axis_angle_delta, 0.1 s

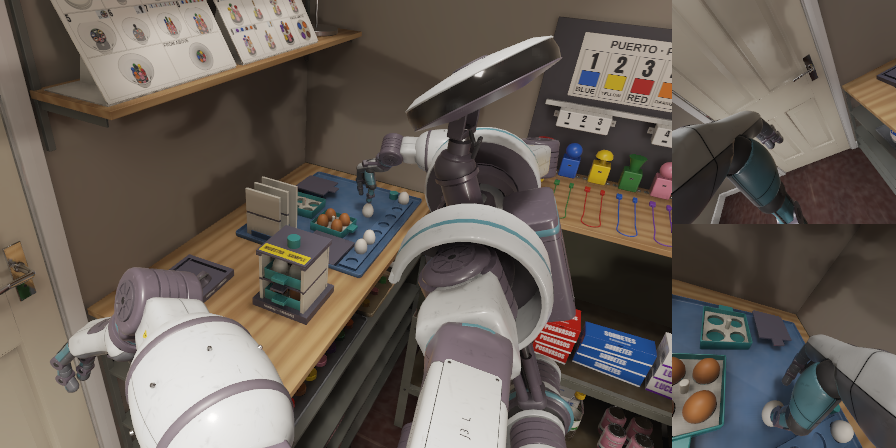R 436 -773 96, 1 -1 -100, 66 -75 1, 24, tips 22 27 153, 23 89 155, 9 54 93. L 546 417 306, 1 0 -100, -100 -1 -1, 119, tips 22 14 152, 30 -130 154, 6 -130 154. Base. Camera 99 837 931, 23 -83 -51, -95 -29 5

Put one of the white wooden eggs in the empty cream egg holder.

right position: -1.3 -0.3 -0.7; rotation: 0.62 0.79 -0.05 0.4; gripper: 3.2; thumb: 0.0 -0.6 0.0; index: 0.0 0.5 0.0; middle: 0.0 0.0 0.0
left position: 0.1 0.0 -0.1; rotation: 0.40 0.92 0.04 0.1
base: 0.0 0.0 0.0
